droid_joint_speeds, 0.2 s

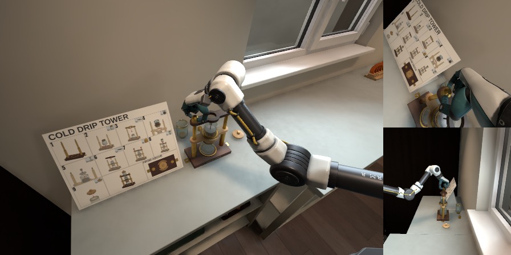R joints 67 19 74 6 -99 7, 648 -407 240, -1 -1 -100, 95 -31 -1, 11, tips 19 29 108, 18 64 109, 6 45 70, -10 42 62, -22 41 56. Torso joints 260. Base. Camera 535 63 662, 19 -70 -69, -96 -27 1

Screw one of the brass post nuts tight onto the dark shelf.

[0.00, 0.00, 0.01, 0.00, -0.01, 0.00, 0.84, 0.004, -0.015, -0.001, -0.003, 0.023, -0.002, 0.000, 0.000, 0.000, 0.000, 0.000, 0.000, 0.000, 0.000, 0.000, 0.000, 0.000, 0.000, 0.00]
